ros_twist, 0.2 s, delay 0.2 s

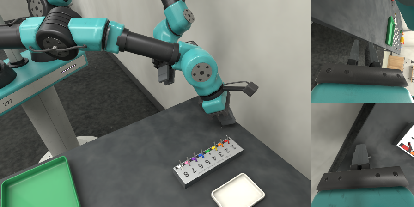R 897 125 20, 49 13 -86, 26 -96 0, 0. L 673 151 75, 43 -75 -50, -33 -65 69, 17. Camera 995 -351 467, -46 62 -64, 83 56 -6

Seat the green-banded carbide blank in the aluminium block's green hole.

right_twist: {linear: {x: -0.004, y: -0.001, z: 0.044}, angular: {x: 0.00, y: 0.00, z: 0.00}}
right_gripper: {position: 0.000}
left_twist: {linear: {x: 0.000, y: 0.000, z: 0.000}, angular: {x: 0.00, y: 0.00, z: 0.00}}
left_gripper: {position: 0.017}
